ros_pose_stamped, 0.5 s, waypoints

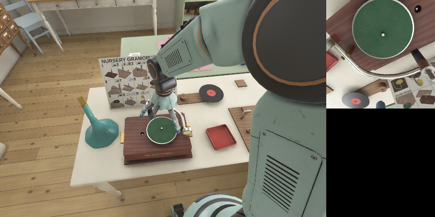R 393 145 226, 0 -1 -100, 90 44 0, 142, tips 0 -93 140, 81 47 140, -80 47 140. Base. Head -8 54. Camera 42 200 759, 58 -8 -81, -14 -99 0
pose: {position: {x: 0.3927, y: 0.1446, z: 0.2257}, orientation: {x: 0.530, y: 0.848, z: -0.005, w: 0.006}}
gripper: {position: 0.1421}
thumb: {thumb_x: 0.0000, thumb_y: -0.0932, thumb_z: 0.1400}
index: {index_x: 0.0807, index_y: 0.0466, index_z: 0.1396}
middle: {middle_x: -0.0804, middle_y: 0.0466, middle_z: 0.1397}
base: {forward: 0.0000, left: 0.0000, turn_left: 0.000}
head: {pan: -0.142, tilt: 0.943}

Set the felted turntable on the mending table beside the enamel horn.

pose: {position: {x: 0.3827, y: 0.1586, z: 0.1746}, orientation: {x: 0.516, y: 0.857, z: -0.002, w: 0.000}}
thumb: {thumb_x: 0.0000, thumb_y: -0.0940, thumb_z: 0.1391}
index: {index_x: 0.0814, index_y: 0.0467, index_z: 0.1395}
middle: {middle_x: -0.0803, middle_y: 0.0466, middle_z: 0.1396}
head: {pan: -0.144, tilt: 0.943}
